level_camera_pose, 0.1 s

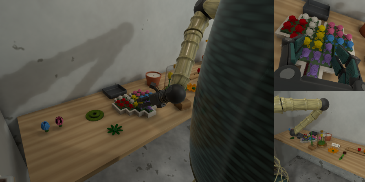R 66 488 760, -50 58 64, 80 1 61, 78. Base. Camera 555, 2 49 87, 100 -3 0
R517622440450558564580501561078 B500500500

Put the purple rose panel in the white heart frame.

R516623440450558564580501561106
